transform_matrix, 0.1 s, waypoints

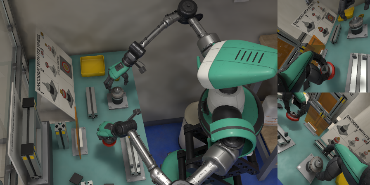R 509 -180 131, 0 -1 -100, 90 44 0, 68, tips 15 5 124, 24 88 126, 6 88 125, -10 40 66, -21 39 59. L 529 101 109, 0 0 -100, -84 54 0, 23, tips 15 -27 124, 24 -65 125, 7 -65 125, -10 -40 59, -21 -40 54. Base. Camera 437 942 1502, -2 -62 -78, -100 -2 4
right matrix: -0.440 0.898 0.003 0.509 0.898 0.440 -0.008 -0.180 -0.009 -0.001 -1.000 0.131; gripper: 0.068; thumb: 0.015 0.005 0.124; index: 0.024 0.088 0.126; middle: 0.006 0.088 0.125; ring: -0.010 0.040 0.066; little: -0.021 0.039 0.059
left matrix: -0.539 -0.842 -0.005 0.529 -0.842 0.539 0.000 0.101 0.002 0.004 -1.000 0.109; gripper: 0.023; thumb: 0.015 -0.027 0.124; index: 0.024 -0.065 0.125; middle: 0.007 -0.065 0.125; ring: -0.010 -0.040 0.059; little: -0.021 -0.040 0.054
base: 0.000 0.000 0.000

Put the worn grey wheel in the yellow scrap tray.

right matrix: -0.421 0.907 0.009 0.509 0.907 0.421 -0.004 -0.180 -0.007 0.006 -1.000 0.127; gripper: 0.067; thumb: 0.015 0.006 0.124; index: 0.024 0.087 0.126
left matrix: -0.567 -0.823 -0.008 0.506 -0.824 0.567 0.002 0.082 0.003 0.008 -1.000 0.132; gripper: 0.007; thumb: 0.016 -0.032 0.123; index: 0.023 -0.061 0.124; middle: 0.006 -0.062 0.124; ring: -0.010 -0.041 0.058; little: -0.021 -0.041 0.052
base: 0.000 0.000 0.001
